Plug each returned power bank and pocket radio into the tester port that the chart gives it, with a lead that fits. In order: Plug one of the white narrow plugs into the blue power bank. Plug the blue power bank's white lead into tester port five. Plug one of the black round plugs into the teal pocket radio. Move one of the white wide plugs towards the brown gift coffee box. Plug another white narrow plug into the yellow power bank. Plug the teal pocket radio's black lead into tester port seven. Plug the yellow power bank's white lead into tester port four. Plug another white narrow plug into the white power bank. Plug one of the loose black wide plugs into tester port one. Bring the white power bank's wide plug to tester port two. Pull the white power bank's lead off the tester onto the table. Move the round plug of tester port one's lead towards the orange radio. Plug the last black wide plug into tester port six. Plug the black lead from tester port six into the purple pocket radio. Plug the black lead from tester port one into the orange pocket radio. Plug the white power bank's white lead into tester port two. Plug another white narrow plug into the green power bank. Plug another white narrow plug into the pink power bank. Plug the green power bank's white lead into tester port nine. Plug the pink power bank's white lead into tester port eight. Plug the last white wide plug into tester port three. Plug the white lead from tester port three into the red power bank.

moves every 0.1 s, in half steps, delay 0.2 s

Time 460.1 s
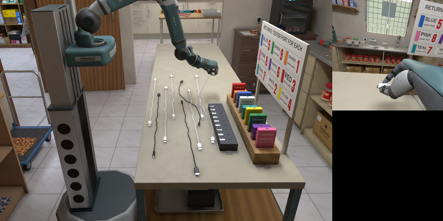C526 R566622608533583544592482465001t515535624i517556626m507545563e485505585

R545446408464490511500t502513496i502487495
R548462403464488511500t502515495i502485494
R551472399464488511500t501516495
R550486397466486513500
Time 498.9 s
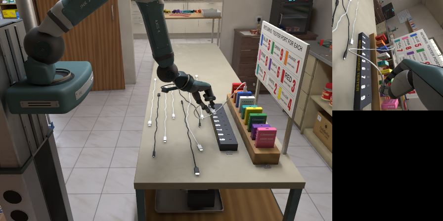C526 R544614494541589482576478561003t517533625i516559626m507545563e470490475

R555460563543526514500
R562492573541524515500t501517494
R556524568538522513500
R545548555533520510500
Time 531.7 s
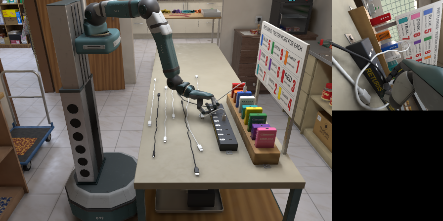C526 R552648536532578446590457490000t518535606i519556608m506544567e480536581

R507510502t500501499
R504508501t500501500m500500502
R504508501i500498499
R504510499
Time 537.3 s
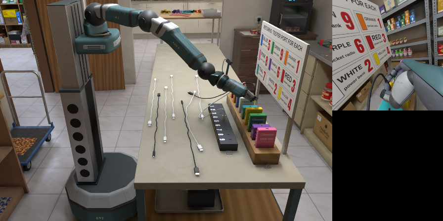C526 R593619516585551511515498401000t518535606i519555608m506545563e480550579

R500522525504498501500
R500518518
R500514510
R499510504
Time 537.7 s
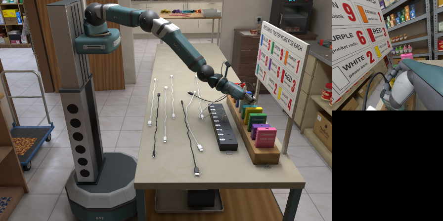C526 R593624521585551514516501401000t518535606i519555608m506545563e480550580

R500506502
R500506502
hold
hold
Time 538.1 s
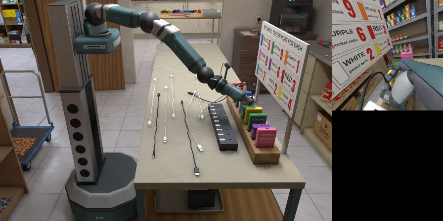C526 R593626521585551514516501401000t518535606i519555608m506545563e481552580

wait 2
R500502500t501506497i501495496
R500504500
R500506500
R500508500
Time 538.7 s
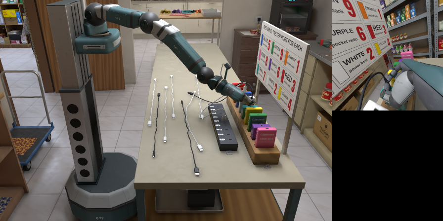C526 R593626521585551514516501401000t518536606i519556608m506545563e481552580

Rt501507497i501493497
Rt501508496i501492496
R498504500t501509496i502491495
Rt501510495i502490494
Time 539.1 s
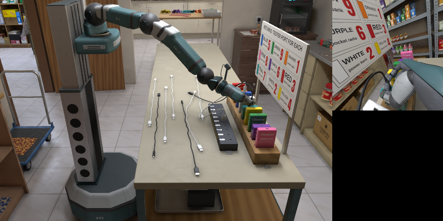C526 R593627521585551514516501401000t518536606i519556608m506545563e480553580

Rt501511495i502488494
Rt502512494i503487493
R500506500500500498500t501513493i502487492
R498510500499500496500
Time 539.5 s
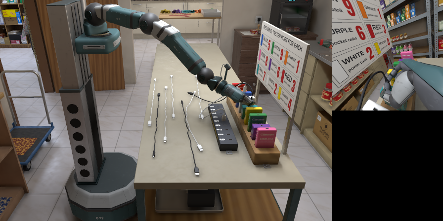C526 R593627521585551514516501401000t519536605i520555608m506545563e480553580

R497514503497500495500
R497514503493498496500
R499514502
hold
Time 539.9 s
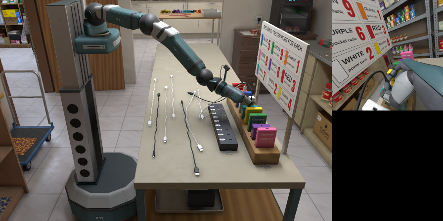C526 R593627521586548513516498401000t519537605i519555608m506545563e480555580

hold
R498514500t502514493i503486491
R498516500t502515492i503485490
R499520502
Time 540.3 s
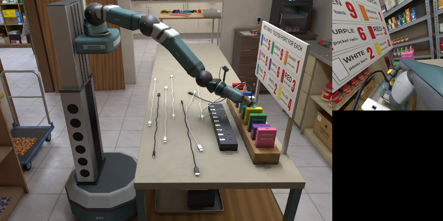C526 R593627521587548513517496401000t519537605i519555608m506545563e480555581

R499522502498498500500t501515492
hold
hold
R499518502500500502500
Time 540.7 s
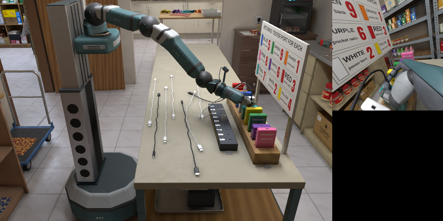C526 R593628521587548512517494402000t520537605i519555608m506545563e480557581

hold
Rt500515492i504484489
R499520502500500502500t500516492i504483488
R499522502
R499520504497498503500
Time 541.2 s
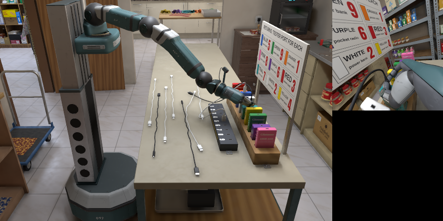C526 R593628521587548512517494402000t520537605i519555608m506545563e480557581

R497520505494498501500
hold
hold
R499514502t500512494i503486491
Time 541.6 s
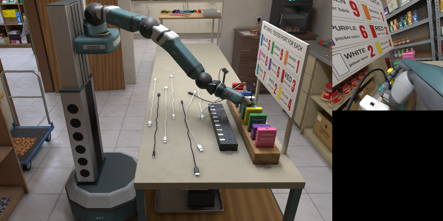C526 R593629522586549511518490402000t520537605i519555608m506545563e480558581

R499508504t500504498i501495497
R499506502500500502500t500499500i500501500
Rt500496502i499503500
Rt500495502i499504500
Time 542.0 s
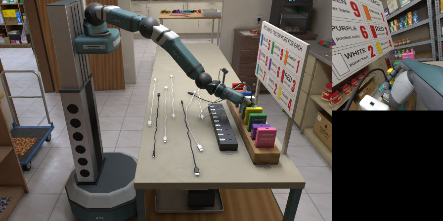C526 R593629522586549512518491402000t520537605i519556608m506545563e480557581

R498500500t498490500i499510499m500499505
R492490500t497491500i499509500m500498507
R483478498500502500500m500498507
R477470498t498496501i500501500m500500506
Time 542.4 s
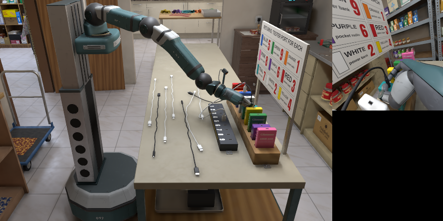C526 R592630522586550512519491402010t519529606i518564607m506544565e480555580

R473460499500502500500m500501504
R471444499500502500500t499500500m500501503
R471434501500502500500t500503500
R476438502t501503500
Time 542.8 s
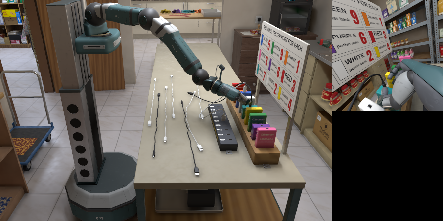C526 R587622521586550510517491402016t517524606i517567607m506543573e480541579

R482452502
R492474502
R498492500500500500500
hold
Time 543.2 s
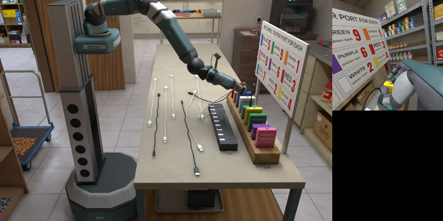C526 R582611521586550509516491402013t517527606i517567607m506543574e478529579

hold
Ri500500501
Rt500498504i499504506
Rt500487514i497515515
Rt500473517i498529515
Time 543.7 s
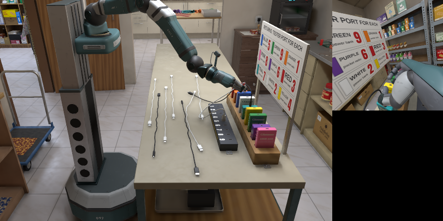C526 R582610521586550509516491402014t517527607i517568610m506543574e478529579

Rt499467511i499532508
Rt499475503
Rt498488499
Rt499495499
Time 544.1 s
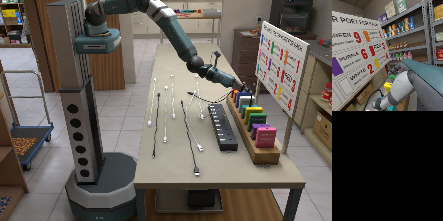C526 R582610521586550509516491402065t517493624i515604624m506543574e478529579

hold
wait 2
R487482522501498504500t499515501i500489501
R470466547500496506500t499516501i500487501
R458464570498492509500t499514500i500487500
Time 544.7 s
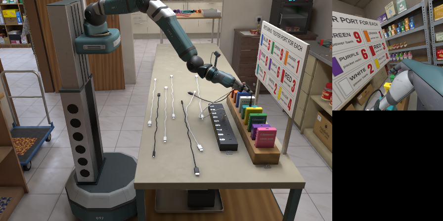C526 R581609523586551510516491402065t516492624i515601625m506543574e477526580

R451476586499490511500t500512500i500489500
R449488591499490513500t500514500i500488500
R447494594499488513500t500514500i500488500
R448496596499488513500t500511500i500488500
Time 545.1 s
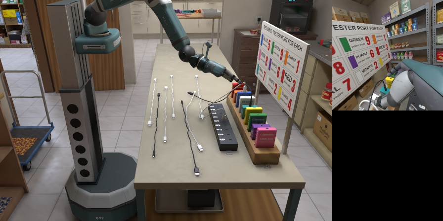C526 R570604539581557514523491403037t515511624i515583625m506543574e474509586

R446498598499488511500t500509500i500488500
R448498597499486511500t500508500i500490500
R448498596499486513500t500502500i500494500
R448500597499484513500t500503500i500497500
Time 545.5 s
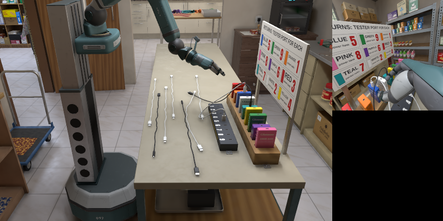C526 R558604559575563520532492406017t515524624i515569626m506543574e470498594

R448502597499484511500i500497499
R448504596499484511500t501509498i501490498m500500499
R448504596499482511500t501503499i501497499m500500501
R446506598498482509500t501507498i501494498m500500498
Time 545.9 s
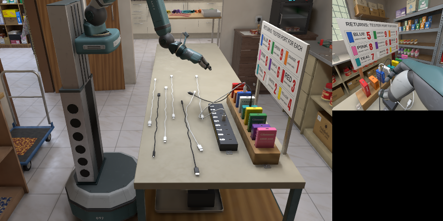C526 R546604579567569527543494410010t515528624i515563625m506543574e466490601

R446510598498480509500t499497501i499505501m500500501
R448512597498480509500t499497501
R450512595498478509500
R448512596496478509500
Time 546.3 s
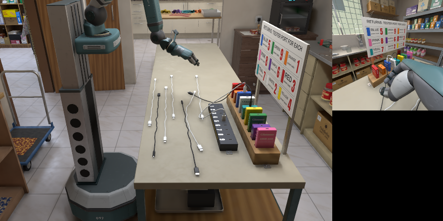C526 R534606599558574534555495417008t515530624i515563625m507543574e464485609

R448512597496476509500
R448512597498474509500
R450514597498474509500
R460514597496472509500
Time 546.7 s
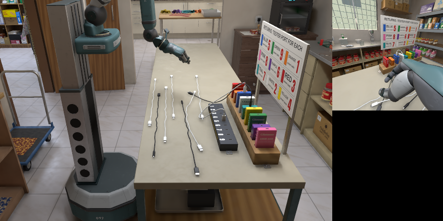C526 R522609618547578541569497427010t515528624i515565625m507543575e464483618

R474512595496472507500
R483510582498476507500
R489508563499482504500
R493504537499490502500
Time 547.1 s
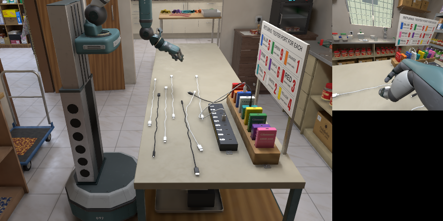C526 R515612637534582546581499442010t515528624i515565625m507543575e464483627

hold
hold
hold
R500500502500500500500
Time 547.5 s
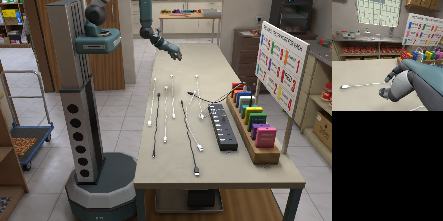C526 R514612641531583547584500446010t515528624i515565625m507543575e464483629

hold
R511508512498496500500t500498500i500503500
R530526530495488503500
R547542548491480504500
R558550560489476505500
